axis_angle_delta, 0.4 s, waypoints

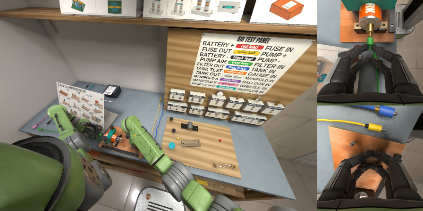R 365 219 32, 1 1 -100, -97 -23 -2, 0, tips 19 -3 145, 18 7 145, -18 4 145, -18 -5 145. L 366 517 51, 6 -51 -86, -100 2 -8, 4, tips 19 9 147, 18 -11 147, -18 -7 146, -18 6 146. Base. Camera 105 17 748, 66 15 -74, 23 -97 0

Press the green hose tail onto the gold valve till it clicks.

right position: -0.2 -0.3 -2.0; rotation: -0.55 0.81 0.20 1.0; thumb: 0.0 1.6 -0.9; index: 0.0 -2.5 -1.3; middle: 0.0 -2.4 -1.4; ring: 0.0 2.5 -1.3
left position: 0.0 -0.2 -0.2; rotation: -0.47 -0.09 0.88 1.1; gripper: 0.0; thumb: 0.0 -0.6 -0.2; index: -0.2 0.8 -0.3; middle: 0.0 0.5 -0.2; ring: 0.0 -0.5 -0.2
base: -0.1 0.0 0.0
